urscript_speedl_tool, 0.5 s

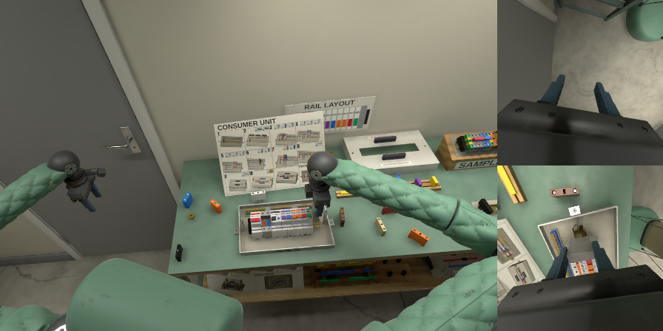R 152 878 596, 0 100 -1, 4 -1 -100, 44. L -660 860 662, 0 100 0, 4 0 -100, 56. Camera 992, -7 73 68, 100 10 0

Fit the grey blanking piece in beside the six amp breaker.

speedl(in_tool([0.003, 0.000, 0.008, 0.00, 0.00, 0.00]), a=5) # right
rq_move(177) # right
speedl(in_tool([0.000, 0.000, 0.000, 0.00, 0.00, 0.00]), a=5) # left
rq_move(125) # left
